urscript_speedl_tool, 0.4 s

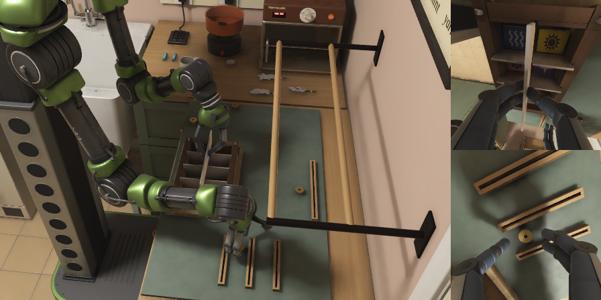R 46 1044 734, -2 100 -4, -42 -4 -91, 51, tips 0 -35 145, 12 33 147, -12 33 147. L -47 975 1010, -17 93 -32, 98 13 -15, 0, tips 0 8 145, 12 -7 147, -12 -7 146. Base. Camera 1091, 0 69 72, 100 -1 0

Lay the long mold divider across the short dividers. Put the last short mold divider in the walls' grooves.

speedl(in_tool([0.001, 0.000, 0.001, 0.00, 0.00, 0.00]), a=5) # right
rq_move(152) # right
set_thumb([0.000, 0.000, 0.000]) # right
set_index([0.000, 0.000, 0.000]) # right
set_middle([0.000, 0.000, 0.000]) # right
speedl(in_tool([0.005, 0.002, 0.014, 0.00, 0.00, 0.00]), a=5) # left
rq_move(255) # left
set_thumb([0.000, 0.003, 0.003]) # left
set_index([0.000, 0.000, -0.003]) # left
set_middle([0.000, 0.000, -0.003]) # left
set_base([0.000, 0.000, 0.000])
